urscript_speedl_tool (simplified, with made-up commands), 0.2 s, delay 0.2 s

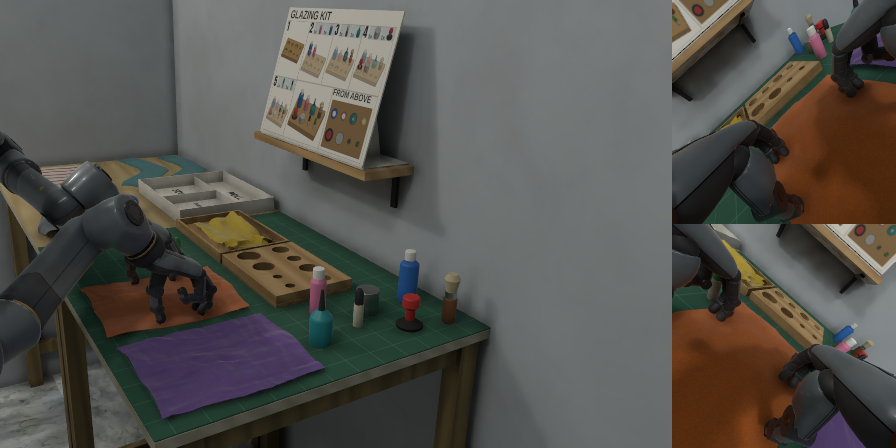R -257 514 1013, 1 100 1, 79 -2 62, 55, tips 16 11 124, 27 82 125, 6 83 124, -13 40 67. L -346 515 1164, 0 100 1, -90 1 -44, 55, tips 16 -11 124, 27 -83 124, 6 -83 124, -13 -40 67. Base. Camera 531, 1 32 95, 100 -5 0

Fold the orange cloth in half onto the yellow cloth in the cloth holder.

right: speedl(in_tool([0.000, 0.000, 0.000, 0.00, 0.00, 0.00]), a=5)
right: rq_move(158)
right: set_thumb([0.003, -0.045, 0.001])
right: set_index([-0.002, -0.006, 0.000])
right: set_middle([0.000, -0.013, 0.000])
right: set_ring([0.000, 0.000, 0.000])
left: speedl(in_tool([0.001, 0.003, 0.000, 0.00, 0.00, 0.00]), a=5)
left: rq_move(159)
left: set_thumb([0.000, 0.049, 0.001])
left: set_index([-0.002, 0.022, 0.001])
left: set_middle([0.000, 0.024, 0.001])
left: set_ring([0.000, 0.000, 0.000])
set_base([0.000, 0.000, 0.00])
